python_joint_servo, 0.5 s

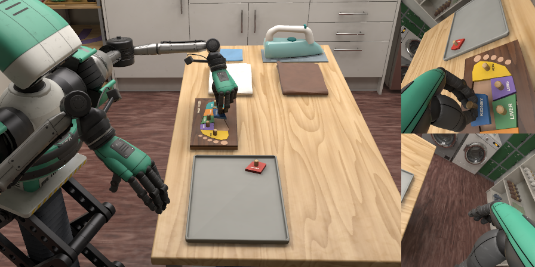R joints 105 60 -64 122 -102 97 -122, 458 -185 285, 0 0 -100, 100 0 0, 96, tips 15 -12 123, 21 106 124, 4 106 125, -13 107 122, -28 104 102. L joints 127 108 -115 87 117 -77 -69, 361 552 68, 1 -3 -100, -69 72 -2, 5, tips 15 -35 124, 25 -56 126, 7 -55 125, -10 -43 56, -22 -41 52. Torso joints 231. Base. Camera 871 -806 899, -34 77 -54, 92 38 -3
right.servo_j([1.839, 1.046, -1.117, 2.126, -1.787, 1.698, -2.133])
right.gripper.move(0.096)
right.move_thumb(0.015, -0.012, 0.123)
right.move_index(0.021, 0.106, 0.124)
right.move_middle(0.004, 0.106, 0.125)
right.move_ring(-0.013, 0.107, 0.122)
right.move_little(-0.028, 0.104, 0.102)
left.servo_j([2.213, 1.892, -2.011, 1.525, 2.038, -1.345, -1.198])
left.gripper.move(0.005)
left.move_thumb(0.015, -0.035, 0.124)
left.move_index(0.025, -0.056, 0.126)
left.move_middle(0.007, -0.055, 0.125)
left.move_ring(-0.010, -0.043, 0.056)
left.move_little(-0.022, -0.041, 0.052)
torso.move(0.231)
base.move(0.000, 0.000, 0.000)

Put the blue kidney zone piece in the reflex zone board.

left.servo_j([2.200, 1.878, -2.044, 1.503, 2.052, -1.328, -1.240])
left.gripper.move(0.000)
left.move_thumb(0.017, -0.042, 0.122)
left.move_index(0.023, -0.051, 0.124)
left.move_middle(0.006, -0.052, 0.124)
left.move_ring(-0.010, -0.043, 0.057)
left.move_little(-0.021, -0.041, 0.053)
